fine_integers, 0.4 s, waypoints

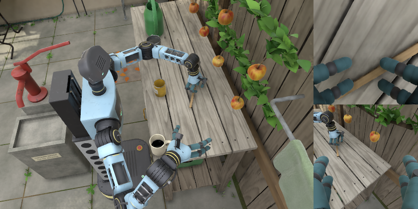R 418 -355 336, 65 65 -39, 74 -66 14, 112, tips 19 -66 131, 19 66 131, -19 66 131, -19 -66 131. L 586 128 17, 17 -14 -98, -85 -53 -7, 35, tips 19 26 110, 19 -26 110, -19 -26 110, -19 26 110. Camera 281 -759 1124, 3 60 -80, 99 -15 -8
41841,-35513,33576,-21077,-10680,-14856,11170,1857,-6583,13116,1857,6568,13122,-1857,6568,13122,-1857,-6568,13122,58582,12809,1675,26864,-15031,3367,3542,1856,2581,11010,1857,-2581,11031,-1857,-2568,11010,-1857,2577,11005

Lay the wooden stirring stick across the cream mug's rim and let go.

41852,-35540,33560,-21083,-10689,-14852,11170,1857,-6583,13116,1857,6567,13123,-1857,6567,13123,-1857,-6567,13122,58351,14493,1643,24114,-19601,2164,3501,1856,2609,11000,1857,-2588,11021,-1857,-2588,11021,-1857,2628,10984
